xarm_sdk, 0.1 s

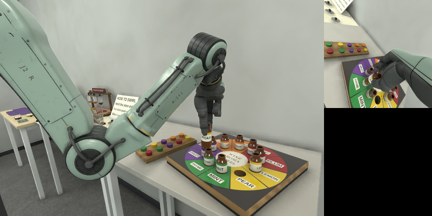R 546 107 172, 0 0 -100, 52 85 0, 24, tips 20 33 149, 31 74 149, 9 77 150, -13 52 67. Base. Camera 307 -401 384, 19 95 -24, 97 -22 -8
arm.set_servo_cartesian([546.3, 107.0, 171.6, 179.9, -0.2, 148.6])
arm.set_gripper_position(175)
arm.move_thumb(19.9, 32.9, 149.1)
arm.move_index(30.9, 74.0, 149.5)
arm.move_middle(8.6, 77.4, 150.5)
arm.move_ring(-13.4, 51.6, 67.1)
base.move(0.0, 0.0, 0.0)

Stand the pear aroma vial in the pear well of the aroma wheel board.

arm.set_servo_cartesian([582.2, 71.5, 170.9, 180.1, 0.1, 148.7])
arm.set_gripper_position(67)
arm.move_thumb(20.6, 45.3, 146.4)
arm.move_index(30.1, 70.1, 148.3)
arm.move_middle(8.3, 69.9, 147.6)
arm.move_ring(-13.4, 51.7, 67.0)
